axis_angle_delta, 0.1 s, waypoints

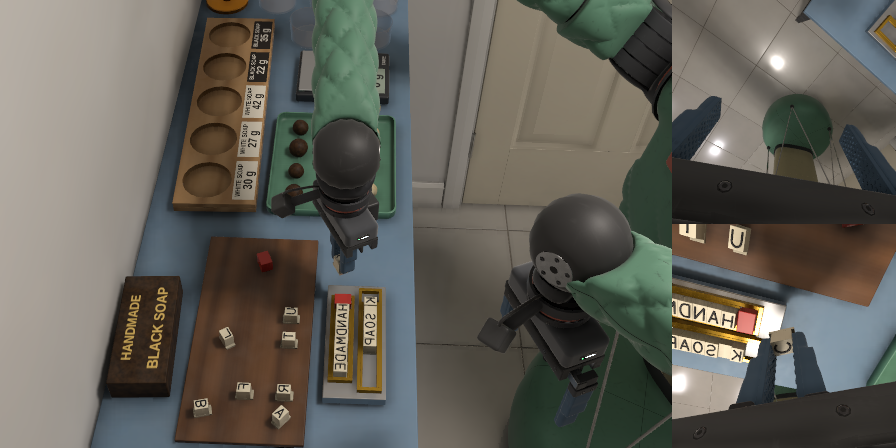R 681 -98 80, 0 0 -100, 7 -100 0, 17. L 595 241 251, 0 0 -100, 0 -100 0, 110. Camera 974 611 1038, -24 -61 -76, -93 36 1

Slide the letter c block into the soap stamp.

right position: -1.3 1.5 0.0; rotation: 0.00 0.00 1.00 26.0; gripper: 0.0
left position: 0.0 0.0 0.0; rotation: 0.68 -0.73 0.05 0.1
